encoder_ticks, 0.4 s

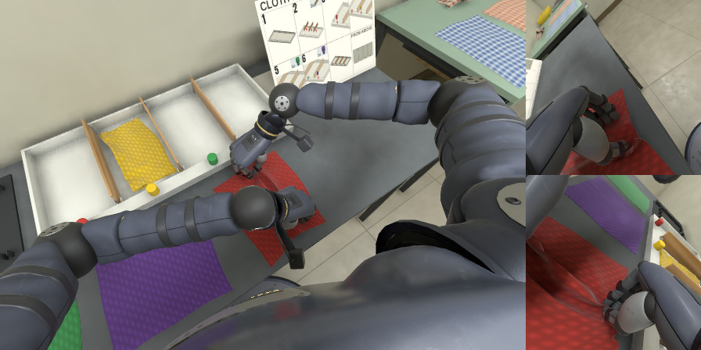R joints 61 48 -84 102 100 -55 -60, 431 -117 9, 0 2 -100, -19 98 2, 0, tips 15 33 123, 20 48 125, 4 45 124, -13 47 122, -27 49 109. L joints 49 5 -92 112 34 -67 27, 265 -168 9, 0 2 -100, -19 98 2, 34, tips 15 -20 125, 21 -69 125, 4 -70 125, -13 -71 122, -27 -73 109. Torso joints 671. Base. Head -22 60. Camera 112 -25 579, 46 -19 -87, -38 -93 0
2741,2595,1089,3204,3189,1427,1370,0,15,33,123,20,48,125,4,45,124,-13,47,122,-27,49,109,2603,2109,1005,3323,2435,1283,2352,34,15,-20,125,21,-69,125,4,-70,125,-13,-71,122,-27,-73,109,671,0,0,2048,1797,2731

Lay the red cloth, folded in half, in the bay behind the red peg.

2741,2594,1089,3203,3190,1427,1370,0,16,43,120,20,43,123,4,43,124,-13,47,122,-27,49,109,2602,2117,1004,3330,2434,1284,2351,4,18,-50,117,21,-57,123,4,-64,123,-13,-64,122,-27,-66,109,670,0,0,2048,1799,2730
